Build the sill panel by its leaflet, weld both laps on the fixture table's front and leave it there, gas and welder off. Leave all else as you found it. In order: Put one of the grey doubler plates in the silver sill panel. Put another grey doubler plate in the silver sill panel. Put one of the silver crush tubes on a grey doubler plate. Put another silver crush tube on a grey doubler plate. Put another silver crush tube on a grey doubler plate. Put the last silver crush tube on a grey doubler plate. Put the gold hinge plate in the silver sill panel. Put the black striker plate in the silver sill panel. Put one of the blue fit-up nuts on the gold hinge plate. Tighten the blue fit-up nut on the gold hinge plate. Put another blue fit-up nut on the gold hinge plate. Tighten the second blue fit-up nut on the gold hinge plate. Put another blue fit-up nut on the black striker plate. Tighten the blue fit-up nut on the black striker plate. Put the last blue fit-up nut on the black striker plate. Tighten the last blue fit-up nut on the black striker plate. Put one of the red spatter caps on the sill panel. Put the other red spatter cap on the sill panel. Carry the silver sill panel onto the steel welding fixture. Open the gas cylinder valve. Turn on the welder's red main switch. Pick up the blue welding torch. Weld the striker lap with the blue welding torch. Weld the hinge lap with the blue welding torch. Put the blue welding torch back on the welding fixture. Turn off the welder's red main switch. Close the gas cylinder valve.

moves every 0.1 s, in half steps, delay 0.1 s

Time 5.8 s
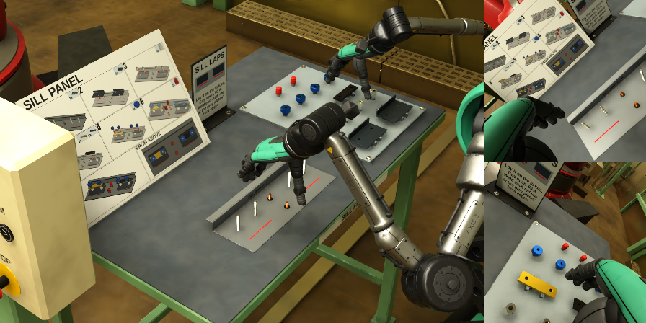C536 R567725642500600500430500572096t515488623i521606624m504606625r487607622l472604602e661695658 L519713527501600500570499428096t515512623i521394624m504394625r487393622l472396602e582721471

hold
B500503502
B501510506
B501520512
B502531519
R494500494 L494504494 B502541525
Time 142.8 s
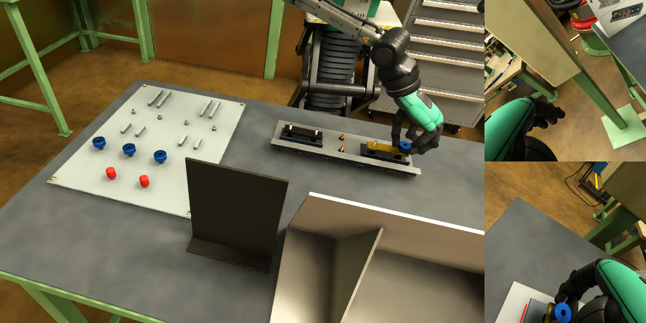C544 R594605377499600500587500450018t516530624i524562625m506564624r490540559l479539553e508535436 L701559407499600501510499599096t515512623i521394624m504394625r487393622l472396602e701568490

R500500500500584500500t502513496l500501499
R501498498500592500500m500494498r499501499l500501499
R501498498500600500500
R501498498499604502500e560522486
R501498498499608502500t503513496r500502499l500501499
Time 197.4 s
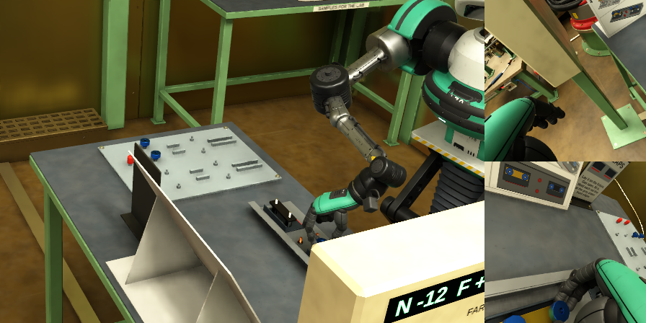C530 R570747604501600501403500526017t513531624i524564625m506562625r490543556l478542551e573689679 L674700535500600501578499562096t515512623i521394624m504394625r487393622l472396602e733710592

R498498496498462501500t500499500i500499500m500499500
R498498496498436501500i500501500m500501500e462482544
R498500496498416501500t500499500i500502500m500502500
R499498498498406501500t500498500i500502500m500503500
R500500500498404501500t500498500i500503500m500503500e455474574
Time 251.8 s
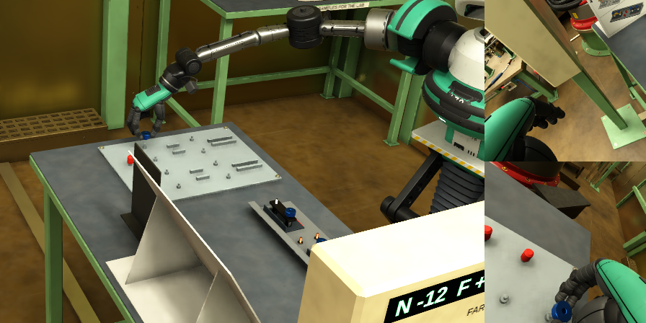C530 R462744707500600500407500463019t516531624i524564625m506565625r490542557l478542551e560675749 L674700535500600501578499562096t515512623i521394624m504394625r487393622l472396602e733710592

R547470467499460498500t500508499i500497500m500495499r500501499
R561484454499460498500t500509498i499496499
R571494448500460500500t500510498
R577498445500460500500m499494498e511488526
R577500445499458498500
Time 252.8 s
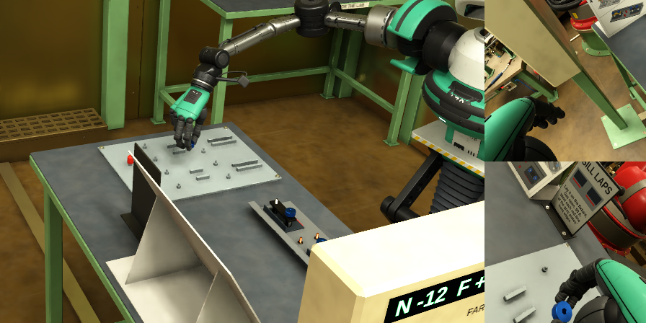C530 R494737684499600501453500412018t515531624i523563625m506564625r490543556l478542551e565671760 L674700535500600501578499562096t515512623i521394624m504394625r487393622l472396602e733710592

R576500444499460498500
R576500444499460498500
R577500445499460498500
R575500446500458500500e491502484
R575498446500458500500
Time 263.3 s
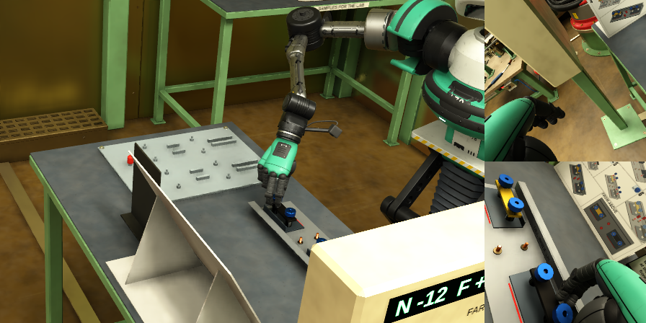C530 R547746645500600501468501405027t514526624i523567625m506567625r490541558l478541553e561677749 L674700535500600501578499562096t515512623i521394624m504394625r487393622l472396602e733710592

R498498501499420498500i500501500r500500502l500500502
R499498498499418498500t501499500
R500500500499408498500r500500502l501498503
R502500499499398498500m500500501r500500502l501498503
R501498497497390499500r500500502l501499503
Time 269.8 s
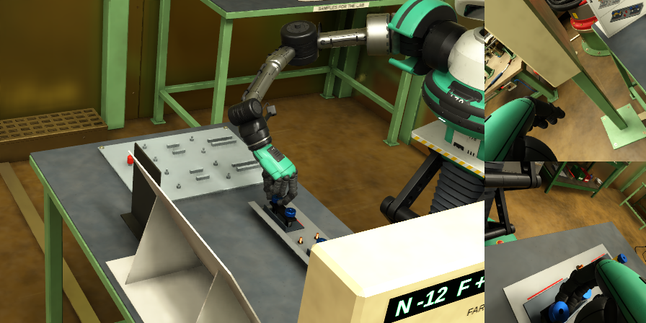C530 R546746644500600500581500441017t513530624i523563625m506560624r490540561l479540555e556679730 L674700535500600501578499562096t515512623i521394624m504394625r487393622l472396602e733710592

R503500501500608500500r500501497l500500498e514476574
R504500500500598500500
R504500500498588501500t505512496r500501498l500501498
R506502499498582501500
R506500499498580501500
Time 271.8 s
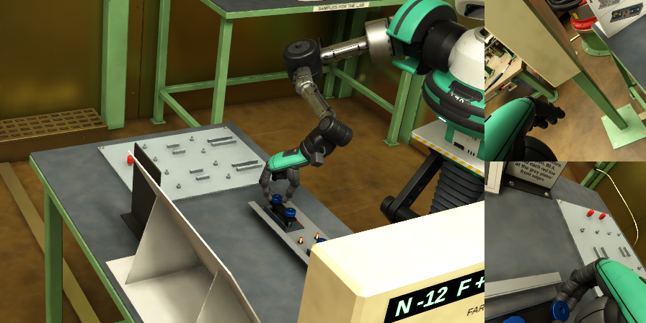C530 R547746645500600501404500527017t514530624i523564625m506561624r490543556l478541551e559690722 L674700535500600501578499562096t515512623i521394624m504394625r487393622l472396602e733710592

R499498494498480501500t502504499i500498499m500499499e495486513
R499498494498458501500t499500500i500501500m500501500
R499500494498428501500t500499500m501501500
R498500496498402501500t500498500i500501500m500502500
R499498498498390501500t500498500i500502500m500501500e504460592
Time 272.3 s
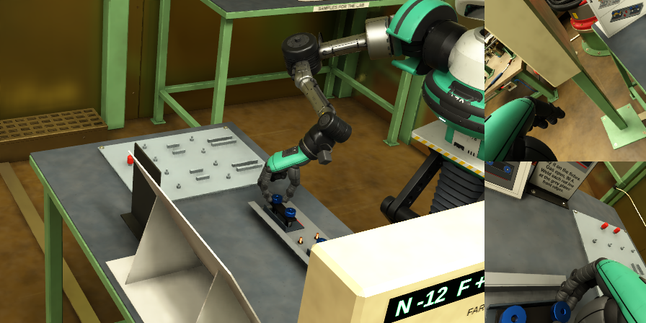C530 R547747645500600500400500501020t514529624i523565625m506563624r490543556l478541551e558687728 L674700535500600501578499562096t515512623i521394624m504394625r487393622l472396602e733710592

R502498499500388500500t500498500m500501500
R500498500500388500500i500501500
R501500502499390498500e510464554
R499500503497402499500e503460533
R498498501497414499500
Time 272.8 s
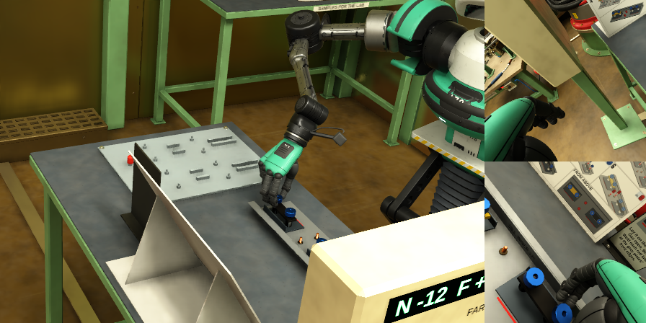C530 R547747644500600502442501418025t514526624i523567625m506565624r490543556l478541551e560678747 L674700535500600501578499562096t515512623i521394624m504394625r487393622l472396602e733710592

R498498501497420499500
R498498501499422498500m500502500r500499502l501498502
R498500501499424498500
R500500500499420498500t501499500i500501500l501498502
R500500500499408498500m500502501r500497503l500500504
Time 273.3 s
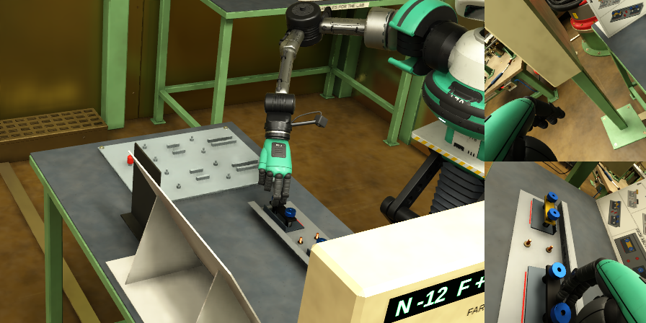C530 R547746645499600501509501400026t514526624i523567625m506567624r490542557l479540552e559674747 L674700535500600501578499562096t515512623i521394624m504394625r487393622l472396602e733710592

R501498497499394498500r500499506l500500504
R501498497499388498500l500499503e484518411
R502498499500386500500t500503500i501498500m500498500r500500505l500500504
R500500500500386500500t500505500i501496500m500495500
R503500501502390499500i500496500r500500502
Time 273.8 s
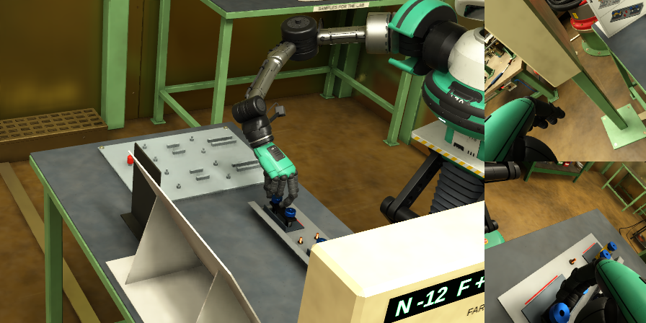C530 R547746644500600499582500443027t515526624i523568625m506568625r490540564l478538557e556678730 L674700535500600501578499562096t515512623i521394624m504394625r487393622l472396602e733710592

R502500499503412501500t499500500i500499500m500499500e503498410
R502500499503440501500t500504499m500500499
R501498502503488501500t501510497i499498499m500498498r500500497l501500498
R500500504503532501500t501514496i499495498m500495498
R500500504503574501500r500500497l501501497
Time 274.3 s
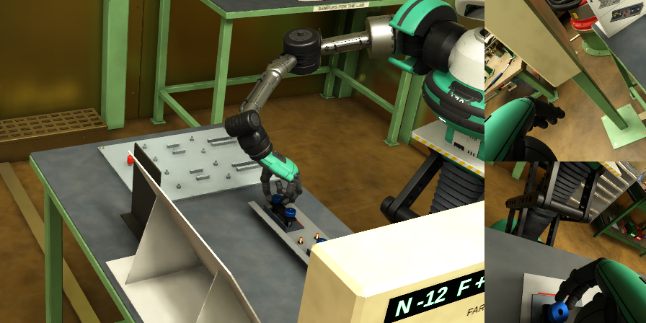C530 R547746644500600499600500501021t515528624i524564625m506564624r490540565l478539559e556679713 L674700535500600501578499562096t515512623i521394624m504394625r487393622l472396602e733710592

R501500502502598499500t503513497i499495499r500500497e498494592
R503498501500612500500r500500497l501500498
R503498503500614500500m500497499r500500497l500500498
R503500503500612500500r500500497l500500498
R503500501500610500500t505512497l500500498e515474581
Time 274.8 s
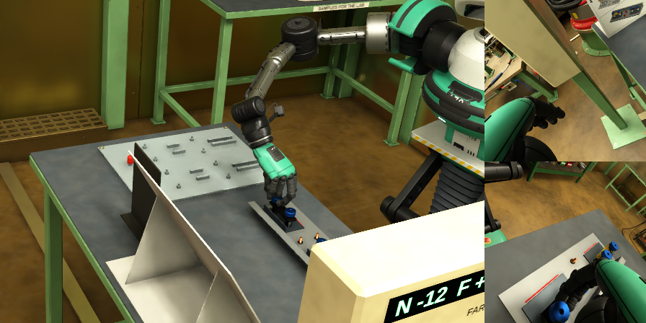C530 R546747644499600500571501429017t513530624i523563625m506561623r490540560l479540555e556678734 L674700535500600501578499562096t515512623i521394624m504394625r487393622l472396602e733710592

R504500500500600500500r500501498l500501498
R504500500498588501500
R506500499497580499500
R506500499497578499500r500501499l500501499
R506500498500578500500
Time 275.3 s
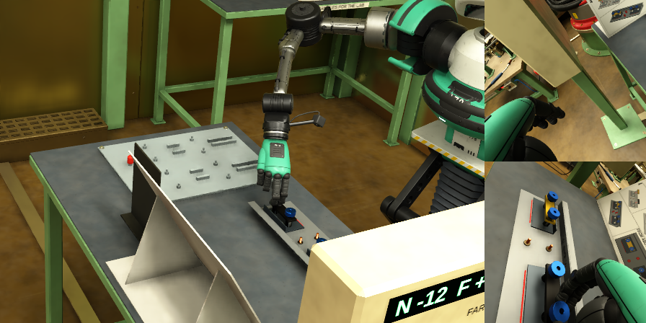C530 R546747645500600501490501400017t513530624i523563625m506561623r490541558l478541552e560673748 L674700535500600501578499562096t515512623i521394624m504394625r487393622l472396602e733710592

R506500498500582500500
R506500498498592501500t505512496r499501499l500500499
R505498496498602501500
R504498494499610503500
R504498494499614503500
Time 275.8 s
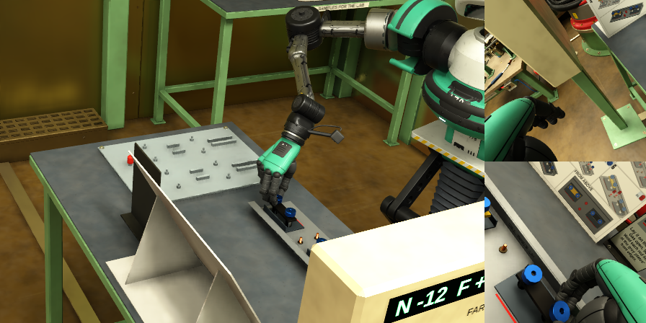C530 R546747645501600500430501429017t513531623i523564625m506561623r490542556l478542551e559677746 L674700535500600501578499562096t515512623i521394624m504394625r487393622l472396602e733710592

R504498494499614503500e489538403
R504498494500610500500t506512497r500501499
R501498493501590502500
R501498493501564502500
R501498493501534502500
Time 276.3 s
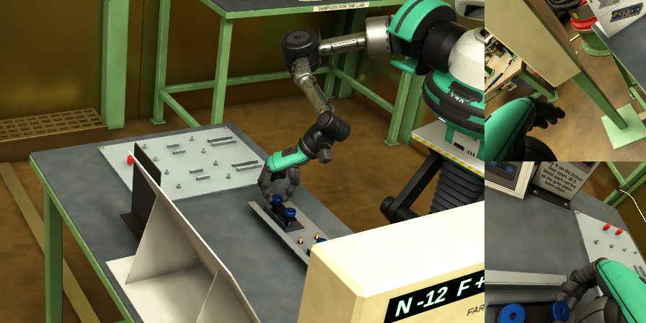C530 R547747645501600500401501512017t513531623i523564625m506561624r490543556l478542551e558687726 L674700535500600501578499562096t515512623i521394624m504394625r487393622l472396602e733710592

R499498494
hold
hold
R499498494498478501500t503506499i500497499m500498499
R499498494498454501500t500501500i500499500m500499500e494478537
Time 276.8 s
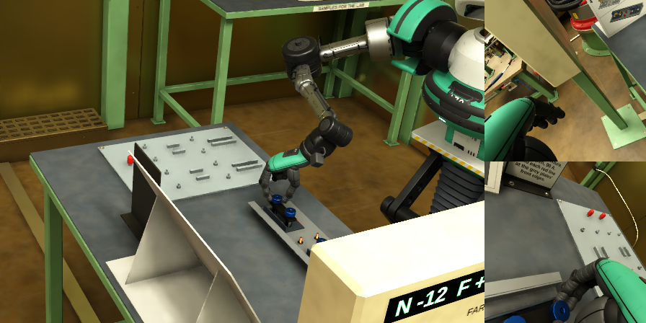C530 R547747645500600501404500527017t514531623i523564625m506562624r490543556l478542551e558688721 L674700535500600501578499562096t515512623i521394624m504394625r487393622l472396602e733710592

R498498494497424499500t500499500i500501500m500501500
R498498496497402499500t500498500i500502500m500502500
R499500498498388501500t501498500i500502500m500502500
R502500499498386501500e511460587
R501500502498388501500m500501500
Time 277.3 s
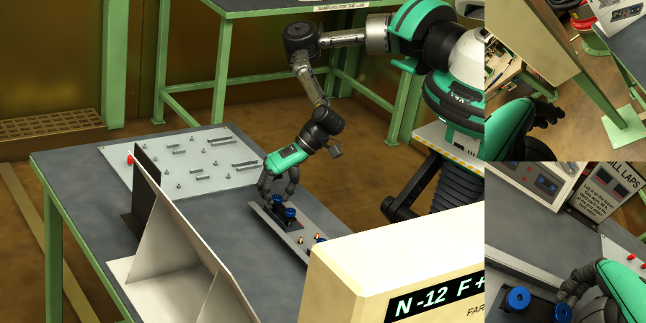C530 R547747644500600501408501461023t514527624i523566625m506565624r490543556l478542551e558682737 L674700535500600501578499562096t515512623i521394624m504394625r487393622l472396602e733710592

R499498503499392498500t499500499
R499498503499404498500e504466531
R498498501497416499500
R497498499497424499500t501499500i500501500m500501500r500498504l500499503
R497498499499426498500t501499501m500502500
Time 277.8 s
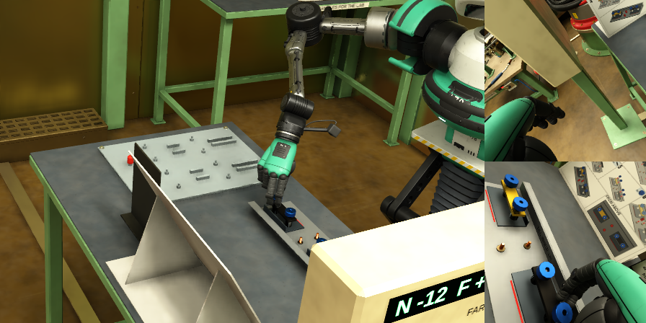C530 R547747645500600501471501404025t513527623i523567625m506566624r490543556l478542551e559673748 L674700535500600501578499562096t515512623i521394624m504394625r487393622l472396602e733710593

R499498498499426498500r500499504l501499503
R500500500499422498500l501499502
R500500500499412498500i500501500m500501501r500499503l501498503
R502498499499400498500t501499500r500498503l501498503e487518438
R502498499499392498500r500499503
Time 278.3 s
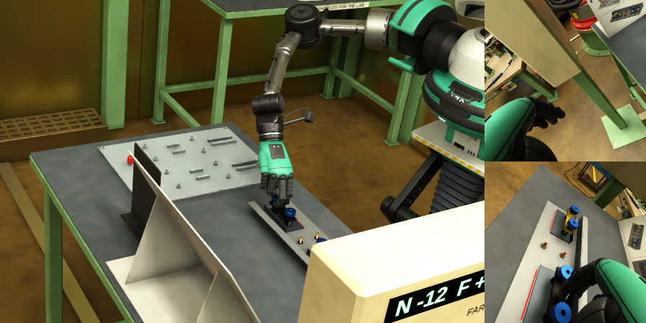C530 R546747645500600501536501407027t514526624i523568625m506568624r490541561l478539555e558675742 L674700535500600501578499562096t515512623i521394624m504394625r487393622l472396602e733710592

R502498499500388500500t500501500i501499500m500499500r500500504l500500503
R502500499500386500500t500504500i501496500m500495500e492512395
R502500499500388500500l500501502
R500498500502406499500t500499500i500496500m500496500
R500498500503434501500t500503500i499500500m500500499
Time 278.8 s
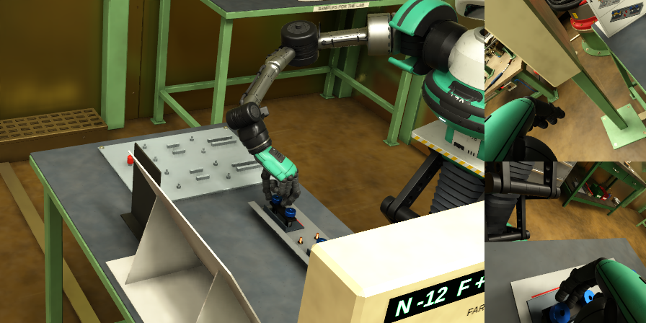C530 R547747644500600499599500484023t515527624i524565625m506564625r490540566l479539560e555679716 L674700535500600501578499562096t515512623i521394624m504394625r487393622l472396602e733710592

R501500502503480501500t500507498i499499499m500499499r500500498l500500498
R499500503503524501500t501514496i499495498m500495498r500500497l501500497e497494519
R499500503503566501500t501515496r500500497
R501500502503594501500t502513497m500496499r500500497l501501497
R503498503500610500500i499495499r500500497e501490608
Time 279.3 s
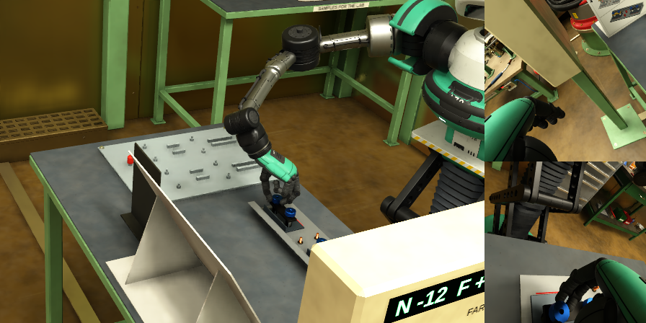C530 R546747644500600500598500482017t514530623i523563624m506561624r490540563l479539557e555678717 L674700535500600501578499562096t515512623i521394624m504394625r487393622l472396602e733710592

R503498503500614500500i499494499r500500497l500500498
R503498503500612500500t504512497i499495499r500500497l500500498
R503500501500608500500l500500498
R503500501498598501500t505512497r500501497l500501498
R504500500498586501500e511476545
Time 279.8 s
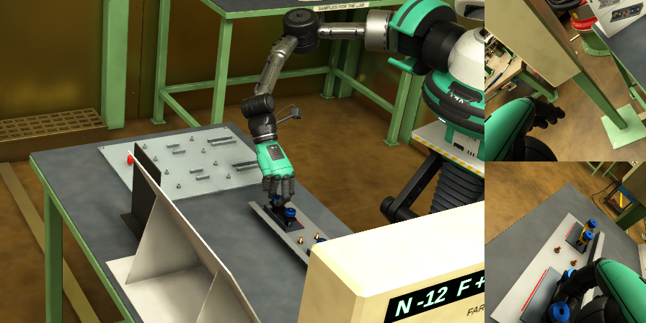C530 R546747645500600501544501410017t513530624i523563625m506561624r490540559l479540553e557675740 L674700535500600501578499562096t515512623i521394624m504394625r487393622l472396602e733710592

R504500500498578501500
R506500499498578501500r500501499l500501499
R506500499500578500500
R506500498500578500500
R506500498498586501500t505512497r499501499
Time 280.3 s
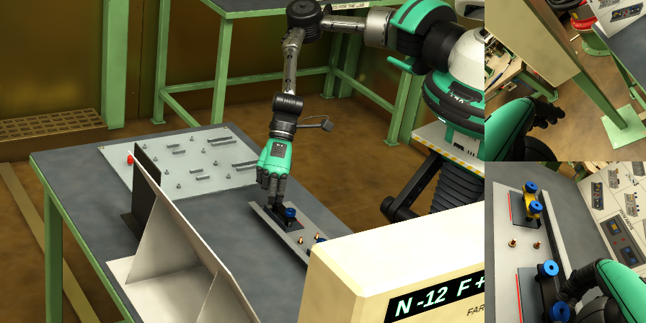C530 R546747645500600501475501403017t513530624i523563625m506561624r490541557l478541552e559672748 L674700535500600501578499562096t515512623i521394624m504394625r487393622l472396602e733710592

R506500498498598501500
R505498496498608501500
R504498494498612501500
R504498494499614503500
R502498495501614502500e492536399
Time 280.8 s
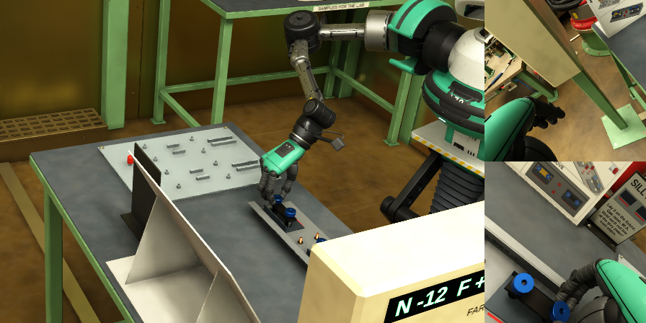C530 R547747645501600500411501454017t513530624i523563625m506561624r489542556l478542551e558679740 L674700535500600501578499562096t515512623i521394624m504394625r487393622l472396602e733710592

R502498495501598502500t506512496i499494498m500496498r500501499
R501498493501574502500
R502498495501544502500
R499498494500520500500
R499498494
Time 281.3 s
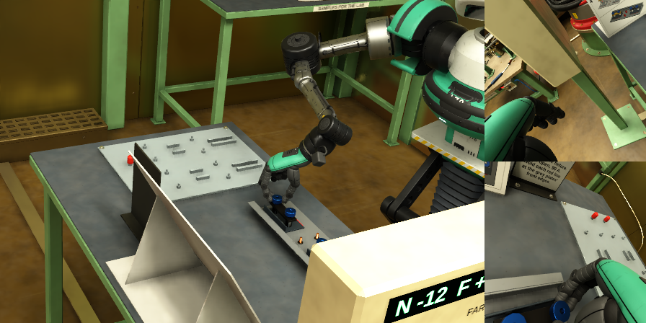C530 R547747645500600500403500524017t514531623i523564625m506561624r490543556l478542551e557686722 L674700535500600501578499562096t515512623i521394624m504394625r487393622l472396602e733710592

hold
hold
R499498494498478501500t504508498i500495499m500497499
R499498494498454501500t501502500i500499500m500499500e496480537
R499498494498424501500t500499500i500501500m500501500
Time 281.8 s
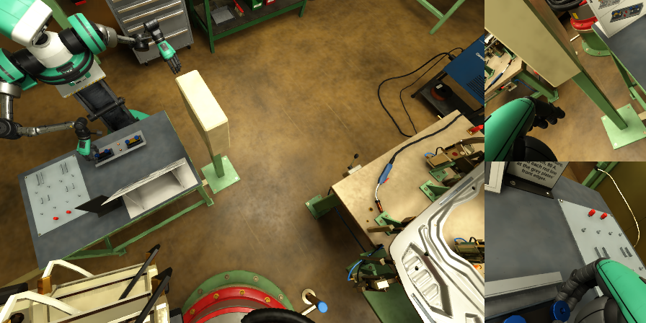C569 R292806374499600501478501402017t514531623i523564625m506561624r490543556l478542551e215745384 L402759502499600500438499578096t515512623i521394624m504394625r487393622l472396602e344769560

R506498499499402498500t500499500i500501500m500502500
R503500501499388498500t500499500i500502500m500502500e406462505
R501498502499386498500t500499500
R500498500501388497500i500501500
R500498500502392499500t500499499m500500499
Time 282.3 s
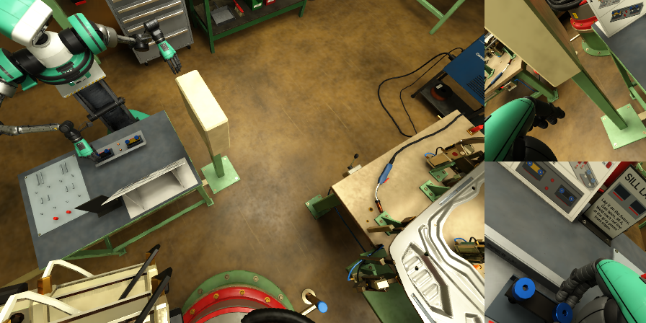C569 R293806374499600500556501417023t514527624i523566625m506565624r490543556l478542551e196737385 L402759502499600500438499578096t515512623i521394624m504394625r487393622l472396602e344769560

R497498499501404497500e467462505
R499498498501416497500
R498498496501424497500
R500500500502426499500t500500501m500502501r500499501l500499501
R502498499502424499500
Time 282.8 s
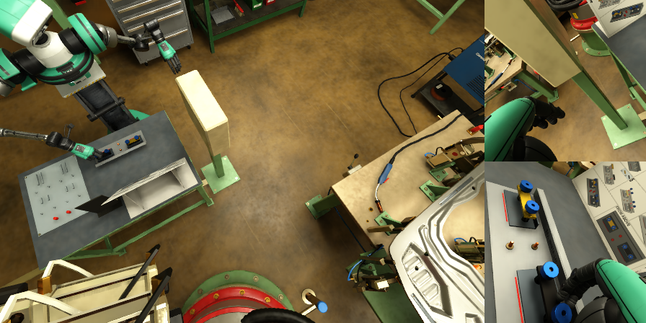C569 R292806374499600500599501483025t514526623i523567625m506565623r490543556l478542551e189730386 L402759502499600500438499578096t515512623i521394624m504394625r487393622l472396602e344769560

R502498499502422499500r500499502l501499502
R500498500502412499500i500501500m500501500l501500502
R501498502500402500500r500500502
R501500502500392500500t500499500r500500502l500500502
R501500502502388499500t501499500m500500501r500499508l501498506
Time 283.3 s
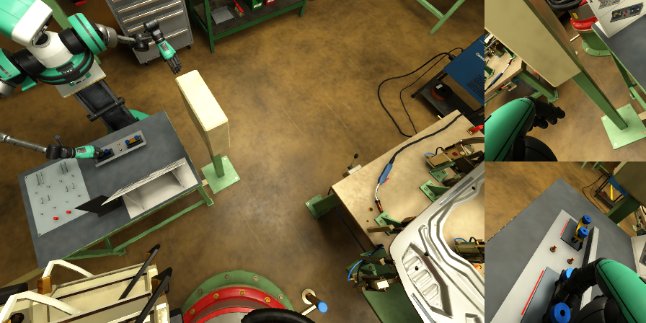C569 R292806374500600500585501552026t514526624i523567625m506567624r490542558l478541553e198733383 L402759502499600500438499578096t515512623i521394624m504394625r487393622l472396602e344769560

R501500502502386499500i500497500m500497501
R501500502500388500500e610506499
R500498500499406503500i500497500m500496500
R500498500499434503500t500502500i500501500m500499500
R497500499499480503500t500507499i500499500m500498499r500500499l500501499
